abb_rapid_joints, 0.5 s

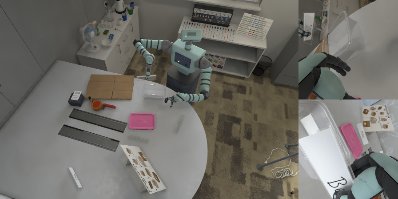R joints 65 77 -53 134 89 -87 59, 405 -209 1222, 13 -25 -96, 81 59 -4, 27, tips 13 17 105, 18 58 105, 4 56 106. L joints 53 39 -27 86 119 -107 -44, 518 145 1175, 38 -5 -93, 38 92 11, 63, tips 13 -1 104, 18 -77 105, 3 -77 105. Torso joints 431. Base. Camera 1437 662 2758, -44 -36 -82, -61 79 -2
T_ROB_R: MoveAbsJ [65.2,77.2,-53.5,134.3,89.4,-86.6,59.1], vmax, fine, tool0;
T_ROB_R: g_MoveTo 27.4;
T_ROB_R: Set_thumb [12.9,17.0,104.5];
T_ROB_R: Set_index [17.7,57.7,105.4];
T_ROB_R: Set_middle [4.1,56.3,105.6];
T_ROB_L: MoveAbsJ [52.9,38.9,-26.8,85.9,118.8,-106.9,-44.3], vmax, fine, tool0;
T_ROB_L: g_MoveTo 63.0;
T_ROB_L: Set_thumb [12.9,-1.4,104.3];
T_ROB_L: Set_index [17.5,-77.0,105.2];
T_ROB_L: Set_middle [3.4,-76.9,105.1];
Set_torso [431.5];
Set_base [0.0,0.0,0.0];

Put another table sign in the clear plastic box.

T_ROB_R: MoveAbsJ [74.1,60.6,-62.4,129.9,87.9,-100.5,74.5], vmax, fine, tool0;
T_ROB_R: g_MoveTo 12.7;
T_ROB_R: Set_thumb [13.8,30.9,101.6];
T_ROB_R: Set_index [17.2,47.0,102.5];
T_ROB_R: Set_middle [4.2,53.6,104.9];
T_ROB_L: MoveAbsJ [48.7,47.9,-20.0,77.1,118.2,-101.8,-43.8], vmax, fine, tool0;
T_ROB_L: g_MoveTo 63.2;
T_ROB_L: Set_thumb [13.0,-1.1,104.2];
T_ROB_L: Set_index [17.5,-77.2,105.2];
T_ROB_L: Set_middle [3.5,-77.1,105.1];
Set_base [0.0,0.1,0.0];
